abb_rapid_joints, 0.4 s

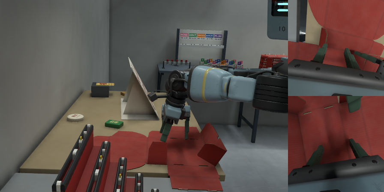R joints 117 23 -86 73 104 -67 -44, 620 -34 50, 1 50 -86, 100 -1 1, 76. L joints 132 15 -101 67 94 -72 53, 673 64 93, 24 -11 -96, -1 -99 11, 50. Torso joints 311. Base. Camera 744 1088 484, 0 -97 -24, -100 -1 4
T_ROB_R: MoveAbsJ [117.5,23.0,-86.4,73.2,104.4,-66.6,-43.6], vmax, fine, tool0;
T_ROB_R: g_MoveTo 75.9;
T_ROB_L: MoveAbsJ [132.2,14.5,-100.5,66.9,93.8,-72.3,52.9], vmax, fine, tool0;
T_ROB_L: g_MoveTo 50.4;
Set_torso [311.5];
Set_base [0.0,0.0,0.0];

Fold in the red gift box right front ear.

T_ROB_R: MoveAbsJ [126.1,34.0,-89.4,96.3,98.3,-73.9,-28.0], vmax, fine, tool0;
T_ROB_R: g_MoveTo 54.5;
T_ROB_L: MoveAbsJ [131.9,13.4,-104.6,76.2,86.5,-69.5,64.4], vmax, fine, tool0;
T_ROB_L: g_MoveTo 68.1;
Set_torso [312.3];
Set_base [-0.3,0.1,0.0];
